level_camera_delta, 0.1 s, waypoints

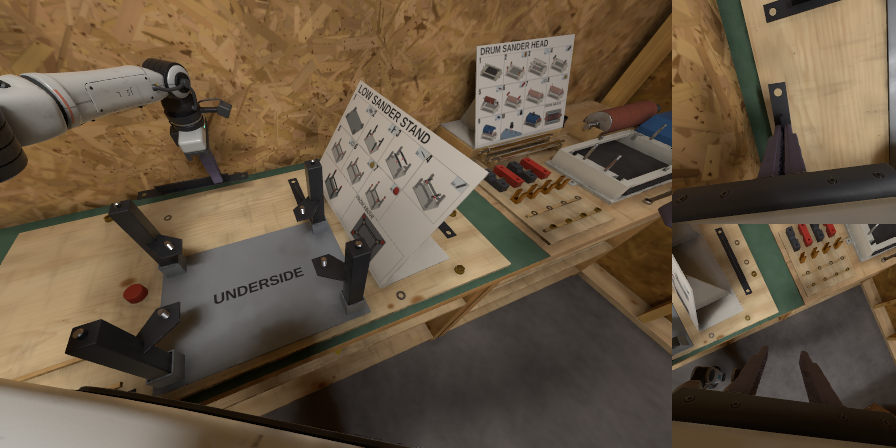R 392 184 171, 12 97 22, 97 -7 -22, 54. L -329 424 543, -4 99 13, 31 14 -94, 3. Base. Head 9 49. Camera 506, 0 75 66, 100 0 0

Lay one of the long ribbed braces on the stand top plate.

R501499498500500500500 L524448455501500500497 B500500500
